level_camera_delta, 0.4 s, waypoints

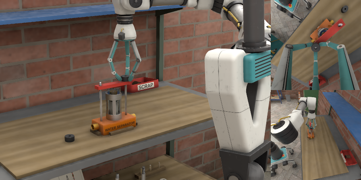R -39 436 1625, 0 100 -1, -79 0 61, 28, tips 0 -20 199, 18 10 199, -18 9 199. Base. Camera 637, 0 29 96, 100 1 0

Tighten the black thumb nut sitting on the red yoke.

R499500501500618500485t500515495i480491493m520489492 B501500500
